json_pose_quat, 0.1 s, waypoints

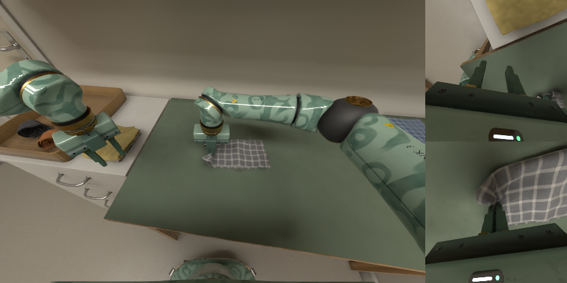R 507 4 821, 0 0 -100, -2 -100 0, 4. L 424 292 910, -1 -1 -100, 72 -69 0, 40. Base. Head 0 50. Camera 194 0 1253, 64 0 -77, 0 -100 0
{"right": {"position": [0.507, 0.004, 0.821], "rotation": [0.002, -1.000, 0.009, 0.000], "gripper": 0.004}, "left": {"position": [0.424, 0.292, 0.910], "rotation": [0.001, 0.920, 0.391, -0.008], "gripper": 0.040}, "base": [0.000, 0.000, 0.000], "head": [0.000, 0.874]}

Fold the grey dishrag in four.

{"right": {"position": [0.507, 0.002, 0.828], "rotation": [0.001, -1.000, 0.008, -0.001], "gripper": 0.000}, "left": {"position": [0.423, 0.292, 0.911]}, "head": [0.005, 0.870]}
